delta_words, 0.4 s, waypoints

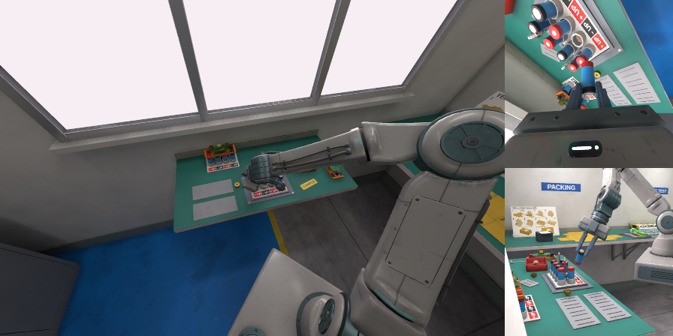R -9 548 407, -19 85 49, -39 39 -84, 25. Base. Head 32 50. Camera 694, 0 76 65, 100 0 0

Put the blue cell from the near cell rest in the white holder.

R right 33 up 13 away 21 tipaway 1 cw 24 tipleft 19 close 6 B500500500
